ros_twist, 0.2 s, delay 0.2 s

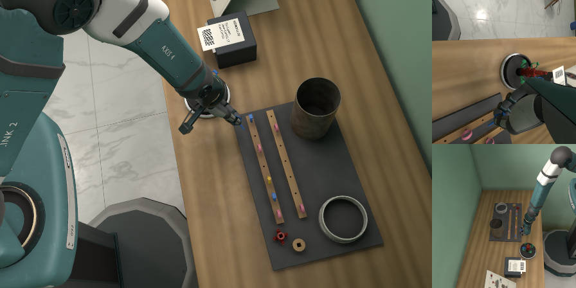R 482 193 102, 53 -39 -75, -22 79 -57, 0, tips 15 42 123, 23 52 125, 6 53 125. Base. Camera 418 -187 945, 1 36 -93, 97 -22 -8

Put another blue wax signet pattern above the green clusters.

twist: {linear: {x: -0.045, y: 0.050, z: 0.006}, angular: {x: -0.21, y: 0.10, z: 0.69}}
gripper: {position: 0.000}
thumb: {thumb_x: 0.000, thumb_y: 0.000, thumb_z: 0.000}
index: {index_x: 0.000, index_y: 0.000, index_z: 0.000}
middle: {middle_x: 0.000, middle_y: 0.000, middle_z: 0.000}
cmd_vel: {linear: {x: 0.000, y: 0.000}, angular: {z: 0.00}}
